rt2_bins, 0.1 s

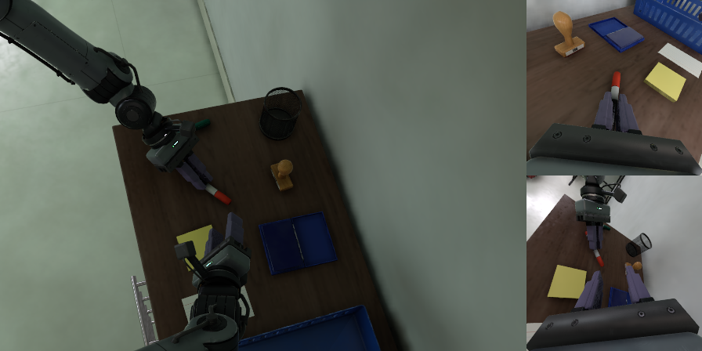R 493 -168 145, 32 80 -52, 68 18 71, 42. L 491 -16 24, 49 -62 -62, -78 -62 0, 13. Camera 354 -448 1106, 22 35 -91, 95 -28 13

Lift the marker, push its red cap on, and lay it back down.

0 128 128 128 128 128 128 141 128 128 128 128 128 128 155
